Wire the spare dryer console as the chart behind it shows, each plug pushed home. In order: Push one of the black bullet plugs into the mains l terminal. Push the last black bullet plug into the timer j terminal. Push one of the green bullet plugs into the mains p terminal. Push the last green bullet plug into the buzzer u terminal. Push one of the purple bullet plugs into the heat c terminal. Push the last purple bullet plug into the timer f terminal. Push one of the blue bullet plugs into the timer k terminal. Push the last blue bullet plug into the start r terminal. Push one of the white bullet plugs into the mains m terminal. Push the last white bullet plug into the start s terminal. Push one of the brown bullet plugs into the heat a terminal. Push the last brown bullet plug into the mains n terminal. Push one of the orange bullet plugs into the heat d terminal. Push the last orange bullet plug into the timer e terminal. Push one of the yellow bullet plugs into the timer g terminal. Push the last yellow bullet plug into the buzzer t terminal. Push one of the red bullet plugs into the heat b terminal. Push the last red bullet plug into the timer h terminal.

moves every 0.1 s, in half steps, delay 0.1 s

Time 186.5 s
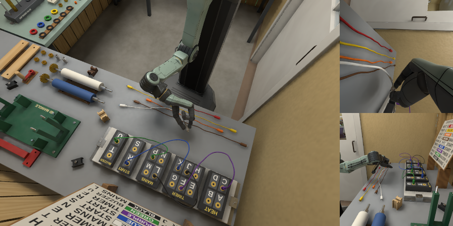C566 R521692321516557419599492514001t520542648i521571651m508553579r486551570e531684425

R418490536504538495500
R419494534504538495500
R416496530502538495500
R413500522502538495500
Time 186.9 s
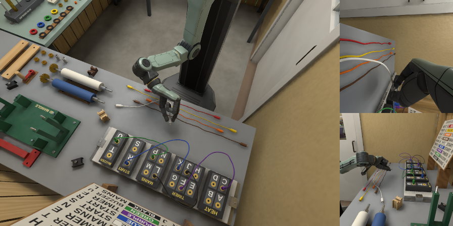C566 R502690329495559419598487485001t520542648i521571651m508553579r486551570e534684430

R409502512501538494500
R407502497501536494500
R405502481500534496500
R403502467500534496500
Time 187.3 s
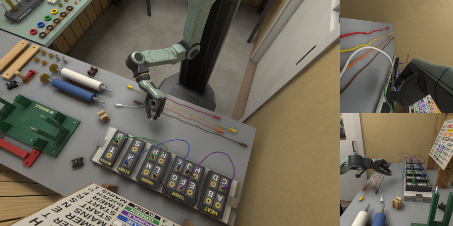C566 R481690329477560423590482460001t520542648i521571651m508553579r486551570e531684429

R402502460498534495500
R406500455497534497500
R410500455496534498500
R428500461495536498500
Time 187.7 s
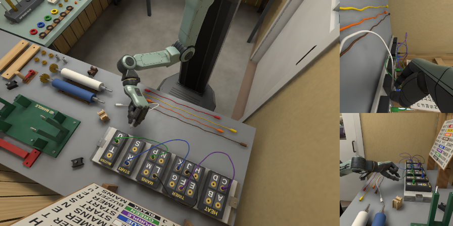C566 R459691320461560430576478439001t520542648i521571651m508553579r486551570e523683424

R450502471493536497500
R471502481493538497500
R492502490492538499500
R502500495494538499500
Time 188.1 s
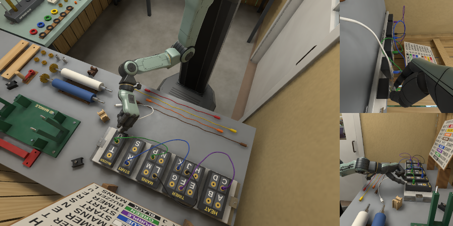C566 R451691316445558440555472421001t520542648i521571651m508553579r486551570e527684425

R504500495493538501500
R505502494491536500500
R507504494491534500500
R504502495492530503500
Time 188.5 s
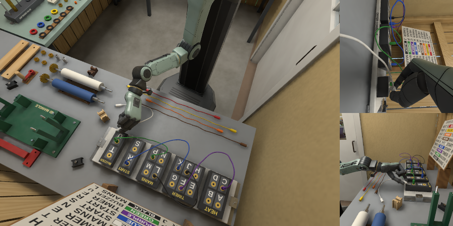C566 R451691316431556455531467411001t520542648i521571651m508553579r486551570e535684430

R504500495494526504500
R504500495495522502500t499505499
R503500497495520502500t499504499
R503502497495520502500t499503499i501495498m500500501r500499501
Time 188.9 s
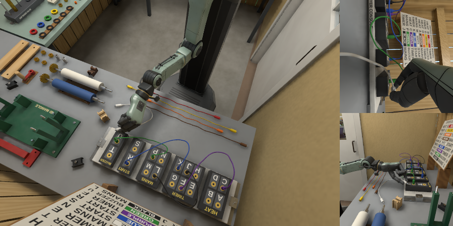C566 R451691316422553466515464408001t520542649i521570651m508553579r486551570e537685432

R503502497497520503500t500504499m500500502r500499502
R502500496497518503500i501495499
R502500496495518502500m500499502r500500502
R501502498497520503500
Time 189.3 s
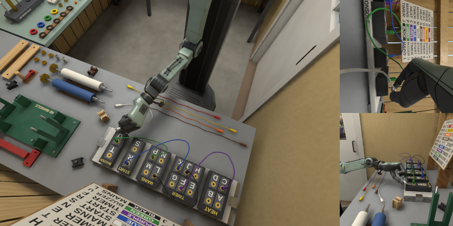C566 R451691315417551477501460408001t519541649i522570651m509553581r486550572e537685432

R501502498497520503500
R499500497497520503500
R499500497497522503500
R502500496497526503500
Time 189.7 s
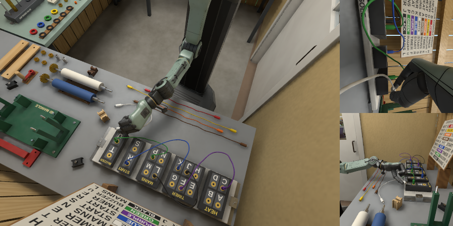C566 R451691315414549488489458410001t519541649i522570651m509552581r486550573e536684430

R500500496496530505500
R501502494496532505500
R501504494496530505500t501506498
R499508493498522504500i501494498r500500499
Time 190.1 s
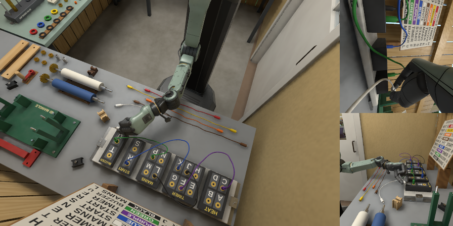C566 R451692315411546506470454416001t519541649i522570651m509552581r486550573e534684421

R497512492499514502500t501507498i501492498m500501499
R497510492499508502500m500501498r500500498
R498508495t500505499i500494498
Rt500504499m499500500r500500499
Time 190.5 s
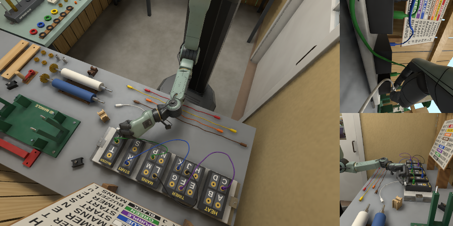C566 R451694314411544513465453419001t519542648i521570651m509553580r486550571e533683417

Ri501495498r500500501
Rm500499502r500500502
hold
hold
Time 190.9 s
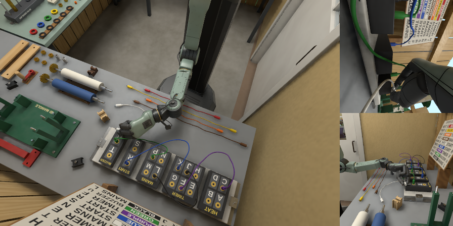C566 R451694314411545512465453419001t519542648i521570650m508552581r486550572e533683417

R500504500501498498500
R500504500499498497500
R498504499499498497500t501503500i501495499m500500501r500499501
R498506499500498496500m500500502
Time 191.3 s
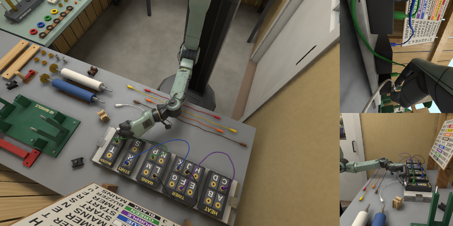C566 R451694314412546511465453419001t518542648i521571651m508552582r486550573e533683417

R498506499498498495500i501496499r500499502
R497506501m500500502r500500502
Rm500500502r500500502
Rt501502499i500495499r500500502
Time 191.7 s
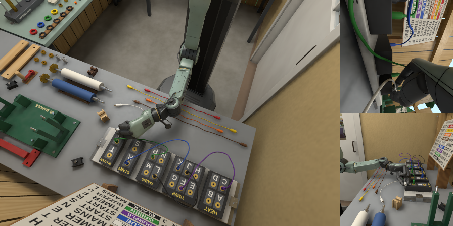C566 R450695313413548510465453419001t518542649i522571651m508552584r486549575e533683418

Rm500500502
hold
Rr500500501
Rt502503500
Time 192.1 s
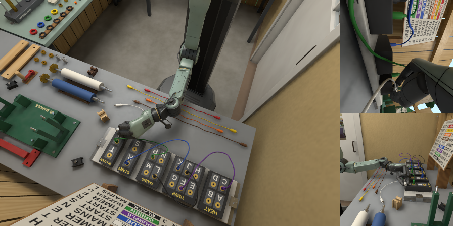C566 R450695313413548510465453419001t518542648i521571651m508552586r486549577e533683418

Rt502508498i502490497
R501498503t502513496i502485495m500500497r500500497
R503486508499500497500t502516495i503481494m500500496
R504470511500498496500t502513496i502484495r500500497
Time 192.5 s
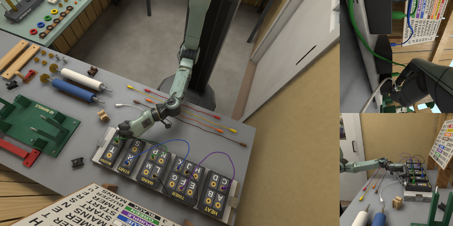C566 R451694314413549510465453419000t518543648i521570651m508552584r486549575e533683418

R502450510498498490500t502509498i502490497m500500496r500501497
R501432507495500482500t502508498m500500496r500501497
R498418504494500473500t502510497i502489496r500501497
R497412501495500467500t502512497i502488496m500500496r500501497
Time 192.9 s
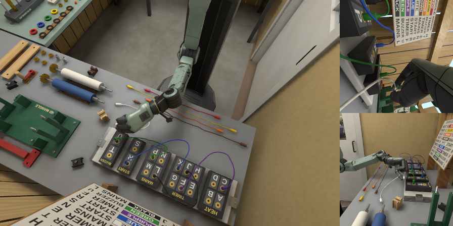C566 R451680316420560507460456420000t519542649i522569651m508552579r486550571e532683416

R501418494493498466500t502514496i502486495m500501497r500501497
R504430486491498465500t502515496i502485495r500501497
R509450475492500464500t502516495i502483494m500501499r500501498
R516470465494500464500
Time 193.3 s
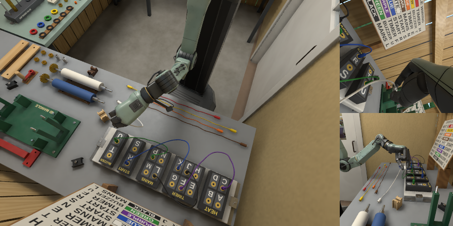C566 R453666313439579503450464421000t519542649i521569651m508553576r486551568e526679403

R522484457494498464500
R527492451492498464500t502511497i502488496
R530496443492498464500t502513496i502486495
R533496436491498465500t503514496i503485495
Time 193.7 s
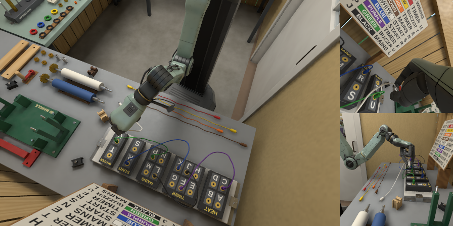C566 R461664300466594497442476422000t518542649i521569651m509554576r486552567e520673390

R538498430491498465500t503516495i503483494
R540498426491498465500
R542498422490498465500
R543500423487498466500
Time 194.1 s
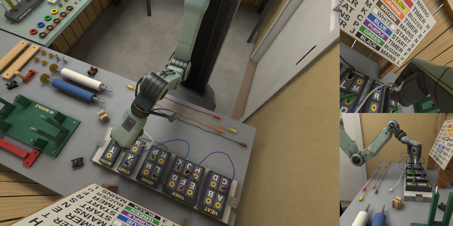C566 R470664285489599491438486422000t519542649i522569651m509554576r486552567e516666378

R539504428484498467500
R532510438484496467500
R522526455484498467500
R514542469484498467500
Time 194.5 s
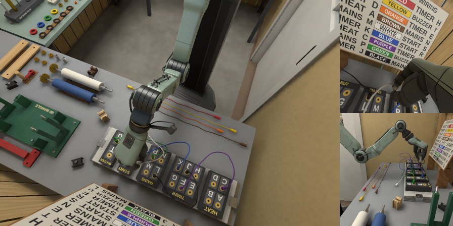C566 R479667271514597481437494422000t519542649i522569651m509554576r486552567e513662374

R505562485484498467500
R498572495485498469500
R495572502489500475500
R495562502492500483500
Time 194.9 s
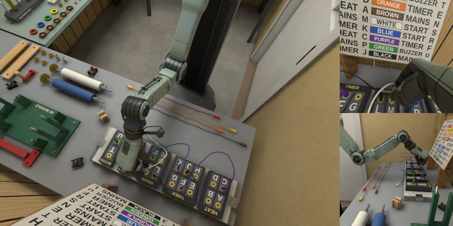C566 R480681268536589474438502421000t519542649i522569651m509554576r486552567e511665380

R497544503495500491500
R499528502497500497500
Rt502514496i502485495
R499504502t501509498i501490497m500501499
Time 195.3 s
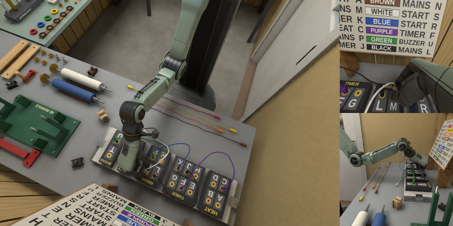C566 R480687268540587472438503421000t519542649i522569651m509554576r486552567e511667383

Rt501508498i501491497
Rm499500500
Rm500499501r500500501
R501504498501500498500
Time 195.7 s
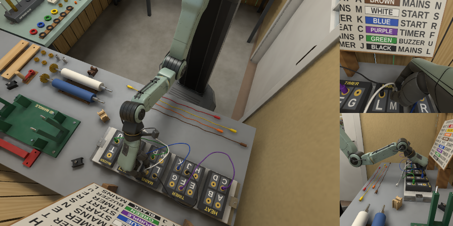C566 R480687268540587472438503421001t518542649i521570651m508554576r486552568e511667383

R499510497503502497500
R499512497
R501512498
R500510500
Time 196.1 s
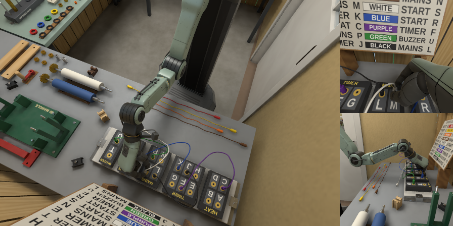C566 R480689268541587472438505422001t519542649i521569651m509554576r486552568e511667382

R500510500t502510497i502490497
R500510500t502511497i502488497
R500510500t501513496i502487496r500500499
Rt501514496i502485495
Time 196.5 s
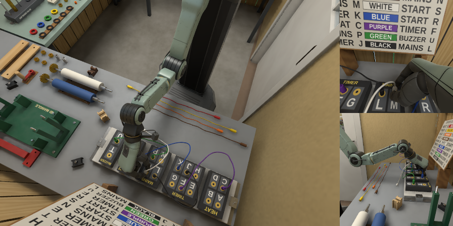C566 R480690268541587472438504422000t520542649i522569651m509554576r486552568e511667382

Rt501516495i502484494m500501499
Rt502517495i503483494
Rt502521493i504480492
Rt504533486i506468485m500499501r500499501
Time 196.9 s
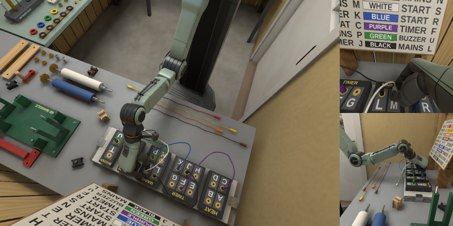C566 R480690268541587472438504422000t520542649i522568651m509555576r486552567e511667382

R500510500t505542479i507459477r500500501
R500514500t505542479i507459477
R501518503
R501524503m500501499r500500499
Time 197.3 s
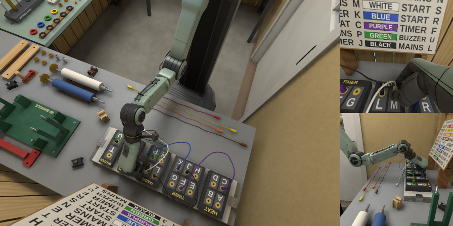C566 R480691268541587472438504422000t519544648i522568651m509553577r486552568e511667383

R501528503
R501532503
R501530503
hold
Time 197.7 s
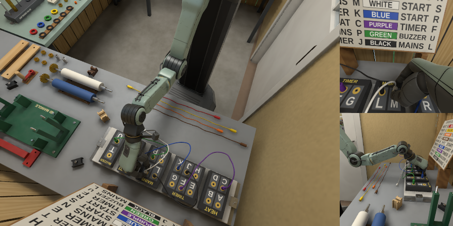C566 R480692268541587471438503422000t518544648i522568651m509554576r486551567e511667383

hold
hold
R501524503t506538482i507461479m500500501r500500501
R500520500503500499500t504522491i504478489m499501504r500498505
R500514500t502500499i500499498m500496508r500500508
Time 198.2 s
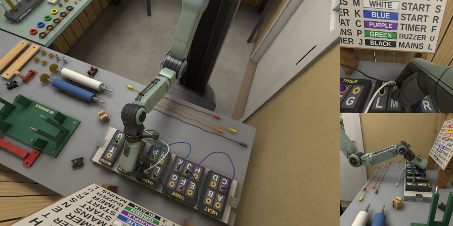C566 R480692268541586471438503422000t519543648i524568650m508554577r486551569e511668384

R500504500500500500500t501491501i497510500m500497511r500498510
R498492499t499490501i493511500m500499509r500498508
R495482502t499490501i495510500m500501506r500498505
R490462508499500502500t499496500i498503500
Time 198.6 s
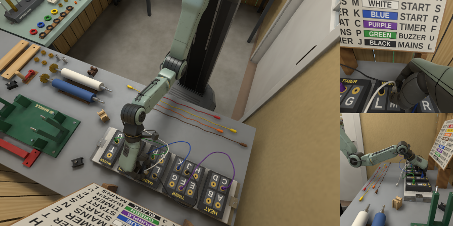C566 R480691268541587471438503422012t519534649i521578650m508552588r487548579e511668384

R483448514t500500499
R483438514504498506500t500502500i500498500
R486434511509498513500
R494434504512496521500
